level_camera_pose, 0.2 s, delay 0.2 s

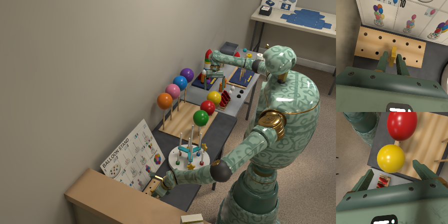R 361 1273 1872, 2 90 -44, -100 0 -4, 109. L -14 1423 1099, -44 87 22, 46 1 89, 25. Base. Camera 1497, 2 62 78, 100 -4 0
R590818718502590456400500496109 L496856525456587522546501589025 B500500500

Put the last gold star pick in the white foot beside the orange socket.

L496854525456587522546501589000
